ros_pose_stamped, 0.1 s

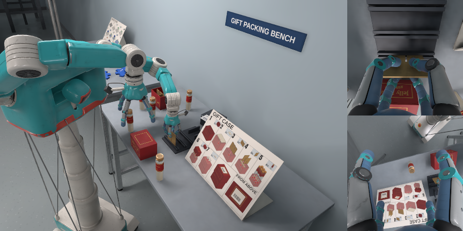R 469 -37 416, 0 0 -100, 0 100 0, 126, tips 0 -73 123, 72 0 123, 0 72 123, -72 0 123. L 437 307 83, 0 0 -100, 96 26 0, 24, tips 0 19 124, 19 0 123, 0 -19 123, -18 0 124. Base. Camera 934 -639 916, -38 74 -56, 88 48 4
right_pose: {position: {x: 0.4686, y: -0.0367, z: 0.4162}, orientation: {x: 0.000, y: -1.000, z: 0.000, w: 0.001}}
right_gripper: {position: 0.1261}
right_thumb: {thumb_x: 0.0000, thumb_y: -0.0726, thumb_z: 0.1232}
right_index: {index_x: 0.0724, index_y: 0.0000, index_z: 0.1233}
right_middle: {middle_x: 0.0000, middle_y: 0.0724, middle_z: 0.1233}
right_ring: {ring_x: -0.0724, ring_y: 0.0000, ring_z: 0.1233}
left_pose: {position: {x: 0.4367, y: 0.3068, z: 0.0827}, orientation: {x: 0.607, y: 0.795, z: 0.000, w: 0.000}}
left_gripper: {position: 0.0238}
left_thumb: {thumb_x: 0.0000, thumb_y: 0.0185, thumb_z: 0.1236}
left_index: {index_x: 0.0188, index_y: 0.0000, index_z: 0.1233}
left_middle: {middle_x: 0.0000, middle_y: -0.0187, middle_z: 0.1233}
left_ring: {ring_x: -0.0185, ring_y: 0.0000, ring_z: 0.1236}
base: {forward: 0.0000, left: 0.0000, turn_left: 0.000}

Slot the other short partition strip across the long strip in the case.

right_pose: {position: {x: 0.4685, y: -0.0368, z: 0.4163}, orientation: {x: 0.000, y: -1.000, z: 0.000, w: 0.000}}
right_thumb: {thumb_x: 0.0000, thumb_y: -0.0725, thumb_z: 0.1232}
left_pose: {position: {x: 0.4370, y: 0.3066, z: 0.0832}, orientation: {x: 0.607, y: 0.795, z: 0.001, w: 0.001}}
left_gripper: {position: 0.0215}
left_thumb: {thumb_x: 0.0000, thumb_y: 0.0160, thumb_z: 0.1235}
left_index: {index_x: 0.0164, index_y: 0.0000, index_z: 0.1233}
left_middle: {middle_x: 0.0000, middle_y: -0.0162, middle_z: 0.1233}
left_ring: {ring_x: -0.0160, ring_y: 0.0000, ring_z: 0.1236}
base: {forward: 0.0000, left: 0.0001, turn_left: 0.000}
